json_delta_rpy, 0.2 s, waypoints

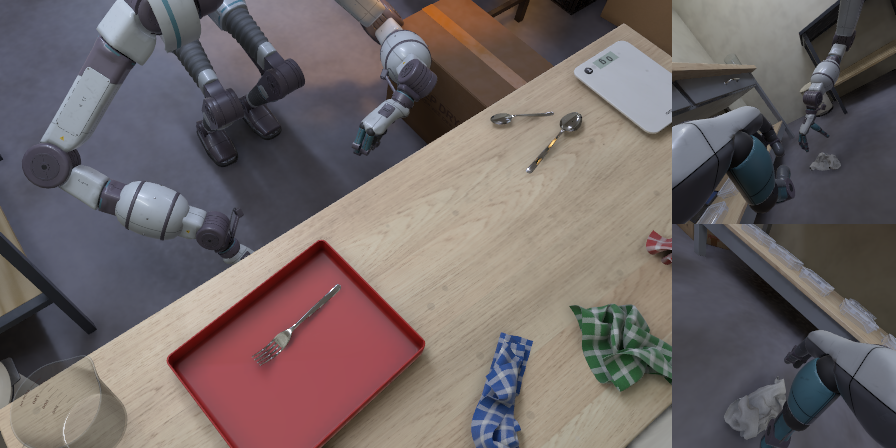R 666 -287 177, 0 1 -100, 94 34 0, 119, tips 22 -14 152, 29 127 154, 6 130 155. L 619 126 445, 10 -41 -91, -24 88 -42, 7, tips 24 -39 134, 27 -77 135, 9 -54 93. Base. Camera 1400 -527 1790, -41 29 -87, 58 82 0

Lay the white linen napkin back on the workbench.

{"right": {"position": {"x": 6.6, "y": 1.7, "z": -6.5}, "rotation": {"roll": 0.0, "pitch": 0.0, "yaw": -1.3}, "grip": 0.91, "thumb": {"thumb_x": 0.0, "thumb_y": 8.7, "thumb_z": 1.6}, "index": {"index_x": 0.5, "index_y": -6.1, "index_z": 0.0}, "middle": {"middle_x": -0.1, "middle_y": -8.8, "middle_z": 0.0}}, "left": {"position": {"x": 0.0, "y": 0.0, "z": -0.1}, "grip": 0.05, "thumb": {"thumb_x": 0.1, "thumb_y": 0.3, "thumb_z": 0.0}, "index": {"index_x": 0.0, "index_y": 0.0, "index_z": -0.1}, "middle": {"middle_x": 0.0, "middle_y": 0.3, "middle_z": -0.4}}, "base": {"forward": 0.1, "left": 0.0, "turn_left": 0.0}}
